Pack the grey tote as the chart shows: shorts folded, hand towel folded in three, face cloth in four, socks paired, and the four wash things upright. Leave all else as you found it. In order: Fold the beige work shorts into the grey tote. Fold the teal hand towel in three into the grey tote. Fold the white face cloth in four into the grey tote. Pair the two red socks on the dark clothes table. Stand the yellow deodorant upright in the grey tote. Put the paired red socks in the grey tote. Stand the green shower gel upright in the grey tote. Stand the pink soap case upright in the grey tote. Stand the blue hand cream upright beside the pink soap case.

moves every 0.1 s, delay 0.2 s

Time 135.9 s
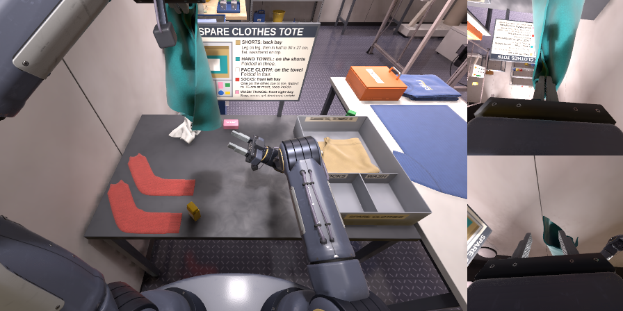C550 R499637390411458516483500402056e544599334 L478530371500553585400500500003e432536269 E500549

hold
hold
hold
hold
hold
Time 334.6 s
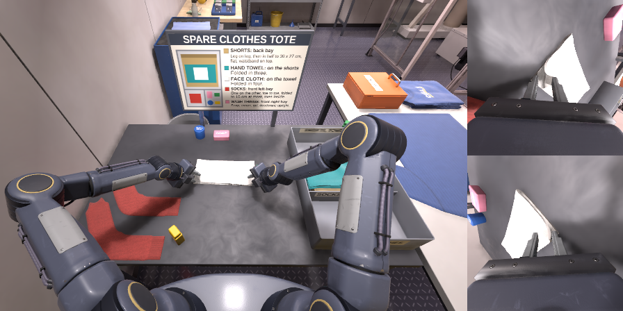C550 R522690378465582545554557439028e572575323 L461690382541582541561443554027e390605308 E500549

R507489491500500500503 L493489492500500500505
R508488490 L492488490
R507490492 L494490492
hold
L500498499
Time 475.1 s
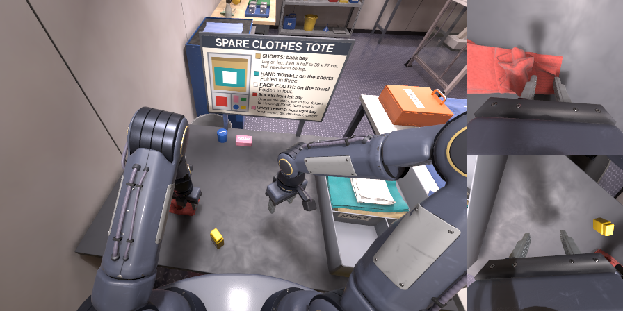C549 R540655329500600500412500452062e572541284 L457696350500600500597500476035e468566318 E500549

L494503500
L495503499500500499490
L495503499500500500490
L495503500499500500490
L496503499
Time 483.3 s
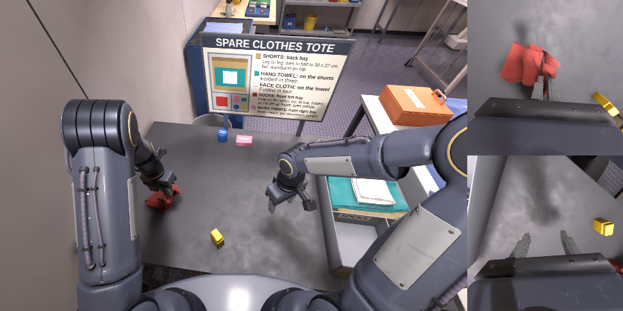C549 R540655329500600500412500452062e573541284 L439679354513599497596487477007e449557312 E500549

L487501503498499494500
L487503503498500494500
L487504502499500494500
L488504502499500494500
L489504503499500494500
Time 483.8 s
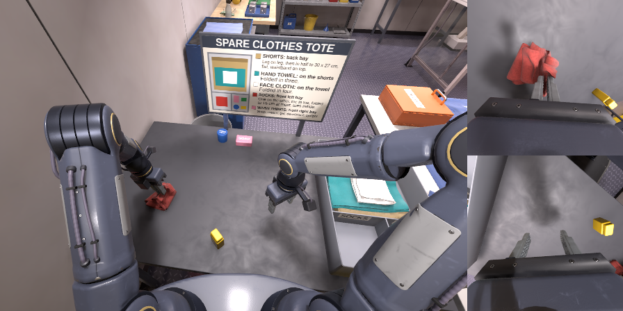C550 R540655329500600500412500452062e573541284 L431679356524597494594475477007e440561314 E500549

L490504502499500495500
L490505502499500495500
L491505502499500494500
L491506502499500494500
L493507501499500495500
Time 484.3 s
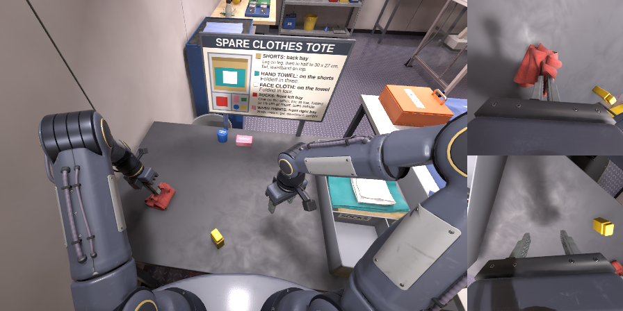C549 R540655329500600500412500452062e573541284 L426682358534594492591465478007e431567317 E500549

L493508501499500495500
L492510501499500494500
L493511502499500494500
L496508501
L499503499500500499500
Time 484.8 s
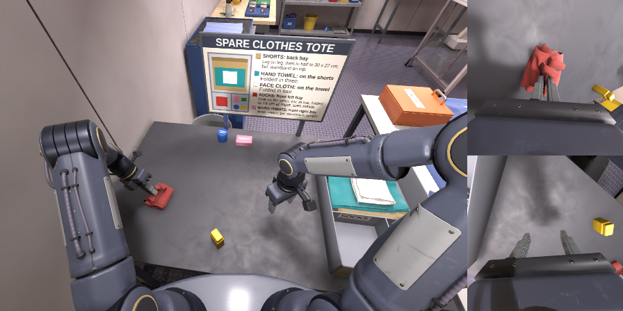C549 R540655329500600500412500452062e573541284 L421687359544589490587455479007e424575320 E500549

L500499499
L500499499
L500499499500500500515
L499500499
hold
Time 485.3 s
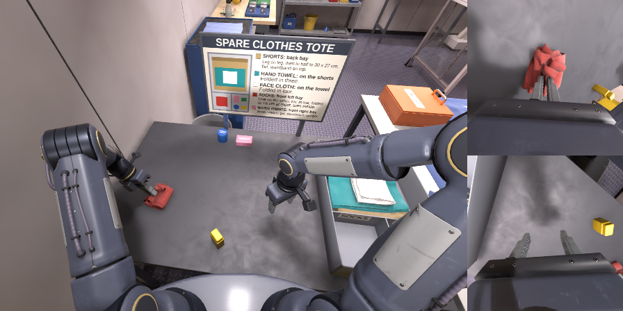C549 R540655329500600500412500452062e573541284 L421688359546588489586453479007e422578321 E500549

hold
L500499499500500500497
L500499499500500500490
L500499499500500500490
L501499499500500501490
hold
L500499499500500500509
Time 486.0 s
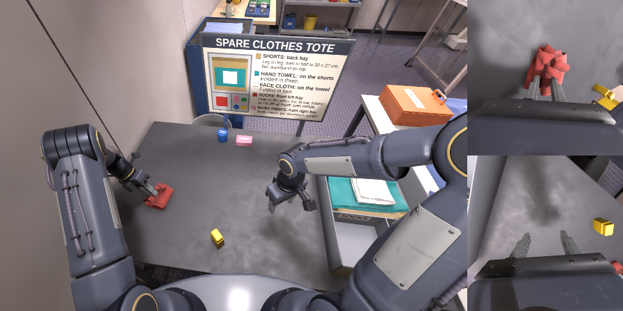C550 R540655329500600500412500452062e573541284 L420688359546588489585452479022e422579321 E500549

hold
hold
hold
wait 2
L502499499
hold
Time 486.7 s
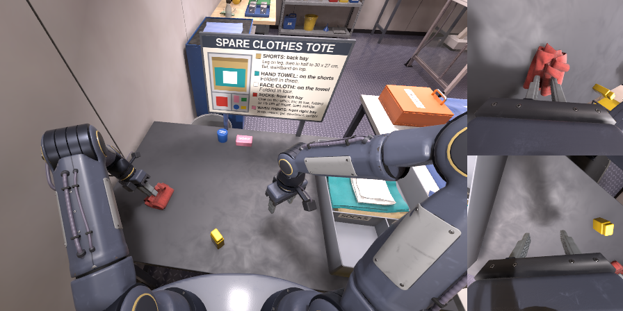C550 R540655329500600500412500452062e573541284 L420688359546588489586453479022e422579321 E500549

hold
hold
L495491501501500502503
L490483502501500504505
L491481501501500505500
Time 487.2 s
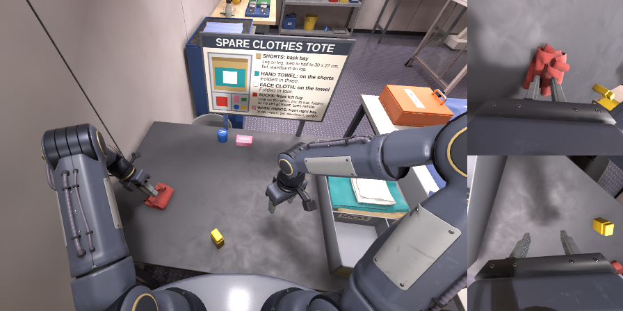C550 R540655329500600500412500452062e573541284 L420688359546588489586453479022e422578321 E500549

L494484501502501505512
L498486500503505505500
L500487499505510505519
L503487499506513505500
L504488499506513506509
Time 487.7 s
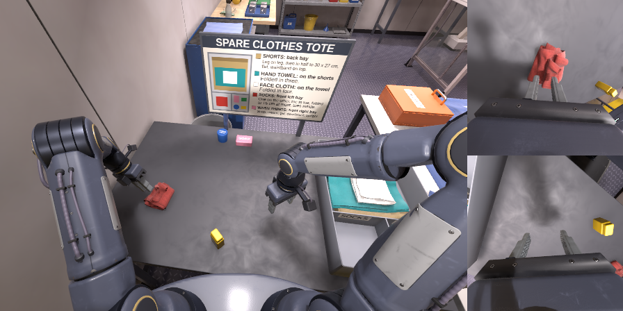C550 R540655329500600500412500452062e573541284 L417680360537592491588462473032e425572318 E500549

L505490499505513506500
L506491498505514506507
L505493498506514506500
L505495499506513506506
L504497499504514504500
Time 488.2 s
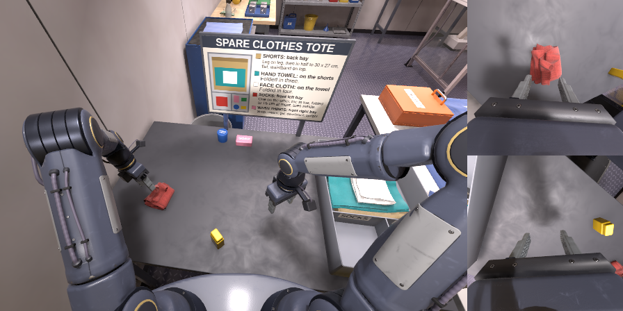C550 R540655329500600500412500452062e573541284 L419674360525597493582475448055e430564314 E500549

L504499498503516503506
L504500499503517502500
L504499499502517502506
L504499498502517502500
L504499498503516502506
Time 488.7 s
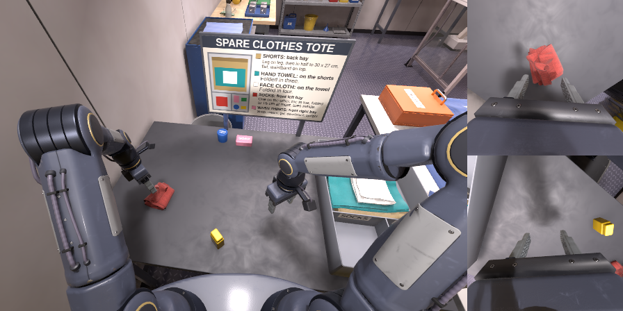C549 R540655329500600500412500452062e573541284 L421674360517598495564485425073e432560312 E500549

L504499498503517502500
L505499499502517503507
L504499499502516503500
L504500498502517502506
L504499498503517502500
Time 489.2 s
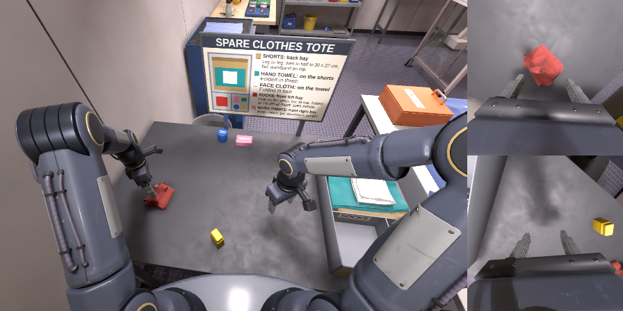C549 R540655329500600500412500452062e573541284 L423674359510599494538491408086e434559311 E500549

L504499499503517502506
L504499498502516502500
L504499498502516503506
L504499499503517503500
L504499499503517502506
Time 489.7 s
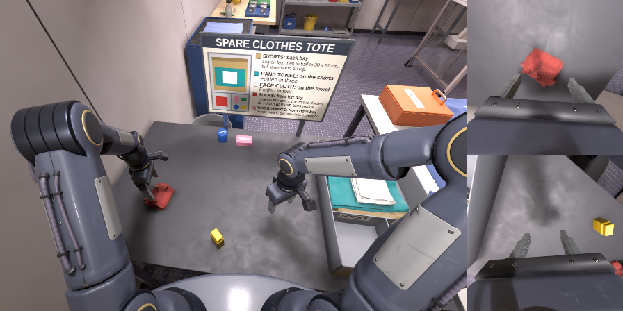C549 R540655329500600500412500452062e573541284 L425674359505600496508496400103e434557309 E500549

L504499498502517502500
L504500498502516502500
L503500499502510501500
hold
L500499499
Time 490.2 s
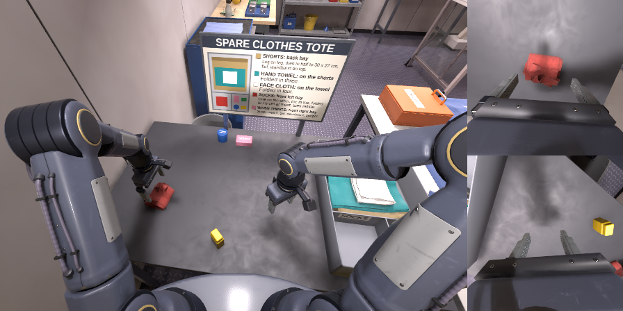C549 R540655329500600500412500452062e573541284 L427674359501600500477500403110e435556308 E500549

hold
R498500498
R487501494500498500500 L501503499
R474502490500497500500 L502507499
R467504489500496500500 L502510499
R466506489500496500500 L502510499500501500500
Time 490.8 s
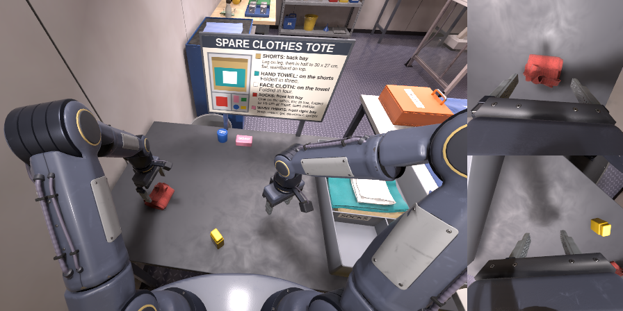C549 R536655328500600500413500451062e572541284 L427675359501600501477501403110e434556308 E500549

R467507489500496500500 L502509500
R467508489500496500500 L502508500
R466509489500496501500 L502508499
R466509489500496501500 L502508499500501500500
R465511489500496500500 L502509499
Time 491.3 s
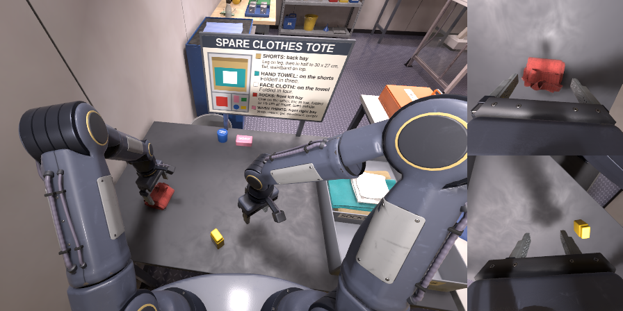C549 R518659322501600500417501445062e561542291 L428680359501600500476501403110e435559311 E500549

R466512490500497500500 L501509500
R465515490500497501500e470511515 L501509500
R465517490501497501500e469513514 L501508499
R464518491501497500500 L502508499
R466518491500497500500 L501507499
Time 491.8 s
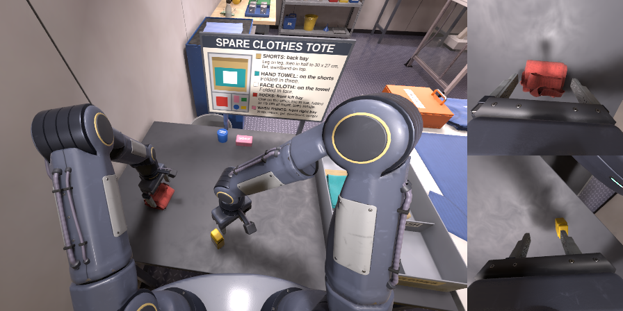C550 R500666317500600500420500439062e546546298 L429685359501600500475500403110e435562314 E500549

R480511494 L500504499
R494503497500499501500 L501501499
hold
hold
hold
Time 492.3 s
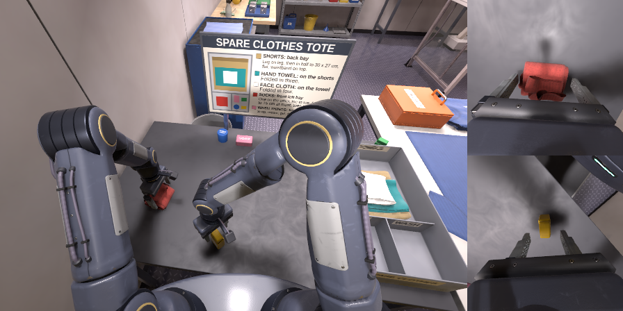C550 R488672314500600500423500436062e533551302 L429688359501600500475500403110e435564316 E500549

hold
hold
R502500500
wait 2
R501499499
hold
R501504498500500500496 L501502500
R501514498500501500500 L500508500
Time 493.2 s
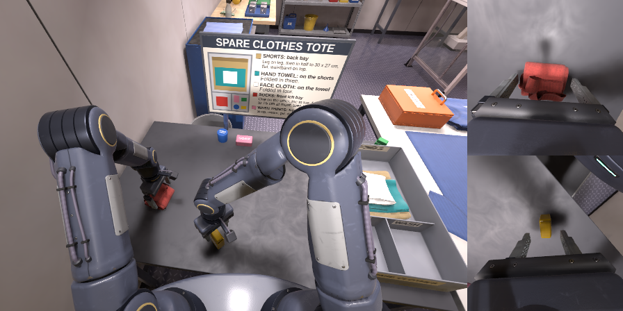C550 R488672315500600500423500436062e534551302 L429688359501600500475500403110e435564316 E500549

R501522499500501500493 L500512500
R500525499500501500500 L500513500
R501526499501501500494 L501513499
R501527499 L501513499
R501522499 L501510499
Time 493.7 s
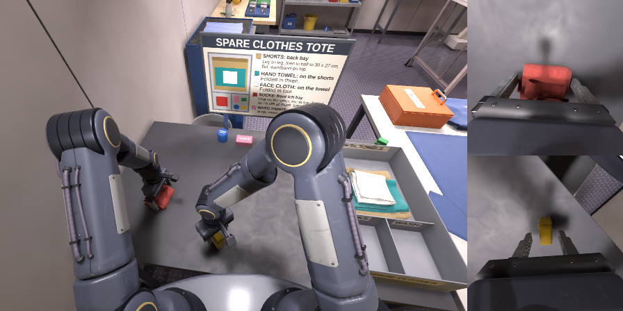C550 R488681314500600500422500438055e528555304 L429693359501600500475500403110e435567318 E500549

hold
R501501499
R501499498
hold
hold
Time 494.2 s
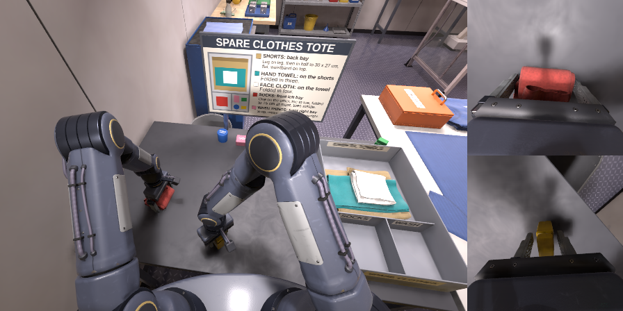C550 R488689314500600500422501438049e522560306 L429697359501600500475500403110e435570320 E500549

R501500499500500500497 L500499499500500501497
hold
L501499499500500500500
L501499499500500500497
R500499499500500500497
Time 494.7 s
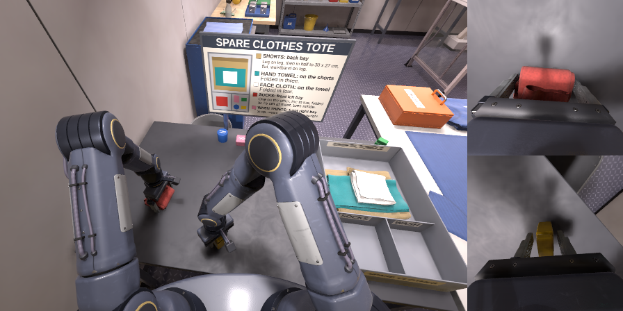C550 R488689314500600500422501438049e522560306 L429697359500600500475500403107e436570320 E500549

L501499499500500500497
R501499499500500500497
L500499500500500500497
R501500499500500500497
L501500499500500500497
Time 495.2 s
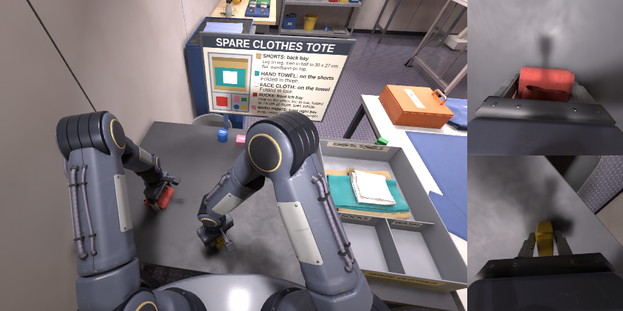C550 R488689314501600500422501438040e522560306 L429697359500600500475500403101e435570320 E500549

R501499500500500500497
L501499499500500500497
R501499499500500501497
L501499499500500500497
R501500499500500500497 L501499499
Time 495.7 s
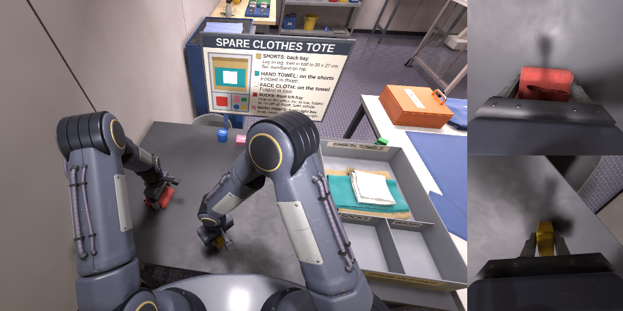C550 R488689314501600500422501438034e522560307 L429697359500600500475500403092e435570320 E500549

L501499499500500500497
hold
L500499499501500500497
hold
L501499499500500500497
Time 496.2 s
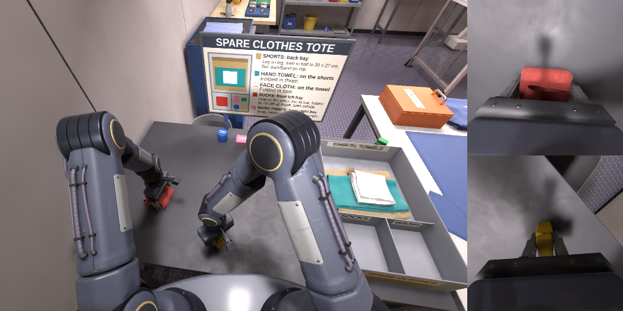C549 R489689314500600500422500438030e522560307 L429697359501600500475500403086e435570320 E500549

hold
L501499500500500500497
hold
L500499499500500500497
hold
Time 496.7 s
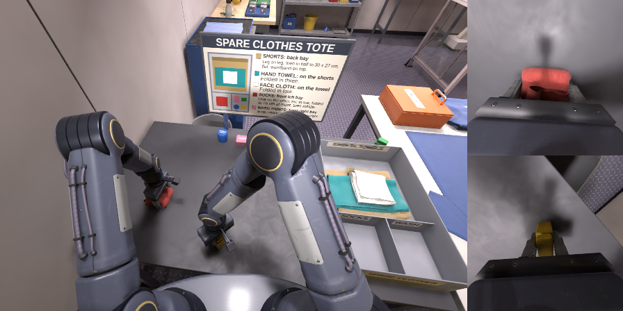C549 R488689314500600500422500438030e522560307 L429697359501600500475500403078e435570320 E500549

L501499499500500501497
hold
L501499499500500500497
hold
L500499499500500500497
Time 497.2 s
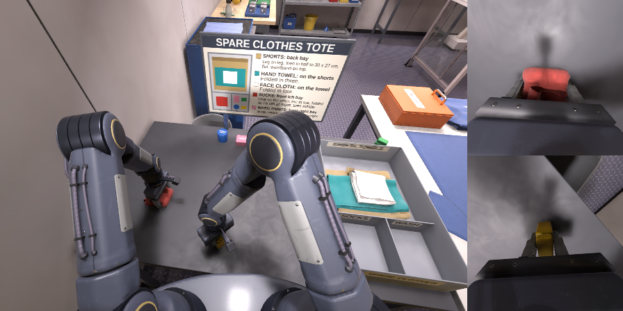C549 R488689314500600500422500438030e522560307 L429697359500600500475500403072e436570320 E500549

hold
L501499499500500500497
hold
L501499499501500500497
hold
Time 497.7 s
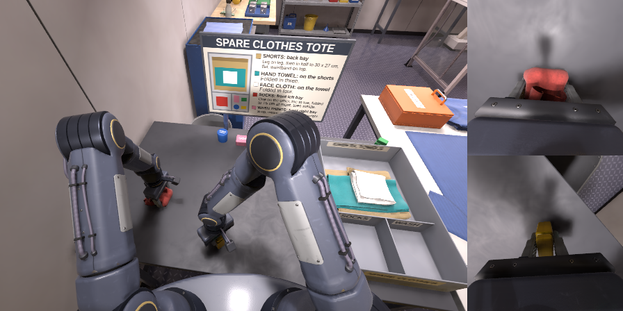C549 R488689314500600500422500438030e522560307 L429697359500600500475500403064e435570320 E500549

L501499500500500500497
hold
L501499499500500500497
hold
L500499499500500500497
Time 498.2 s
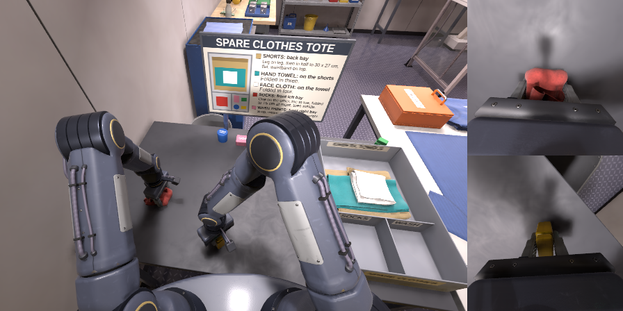C549 R488689314500600500422500438030e522560307 L429697359501600500475500403058e435570320 E500549

hold
L501499499500500500497
hold
L501499499500500500497
hold
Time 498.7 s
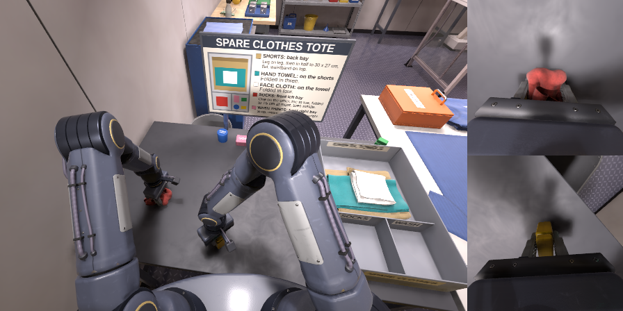C549 R489689314500600500422500438030e522560307 L429697359501600500475500403051e435570320 E500549

L500499500500500501497
hold
L501500499500500500497
hold
L501499499501500500497
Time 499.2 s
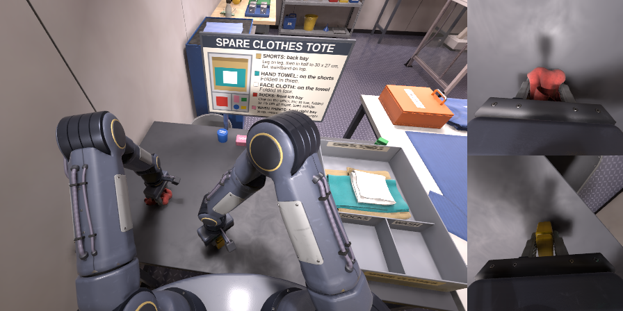C549 R488689314500600500422500438030e522560307 L429697359500600500475500403046e436570320 E500549

hold
L501499499500500500497
hold
L501499499500500500497
hold
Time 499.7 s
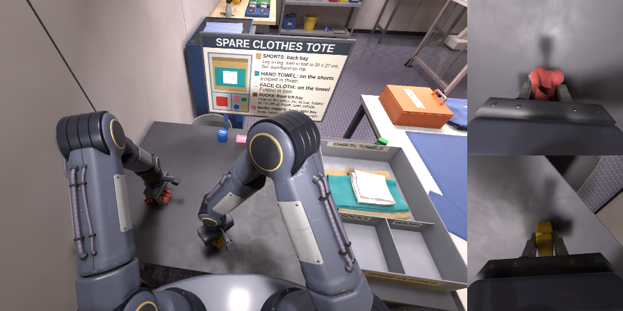C549 R488689314500600500422500438030e522560307 L429697359500600500475500403040e435570320 E500549

L500499499500500500497
hold
R501499499 L501499500500500500497
R501489499 L502489499
R501474500 L503474498500500500497
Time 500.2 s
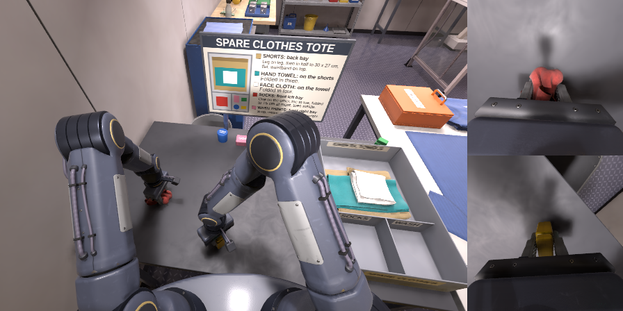C549 R488689314500600500422500438030e522560307 L429697359500600500475500403036e435570320 E500549

R502465500 L505465497e501477483
R503467500 L506466497500500500497e501478483
R504471501500499500500 L507469497e503481484
R507474502500497500500 L508471497500500500497
R512475502500496500500 L509472496
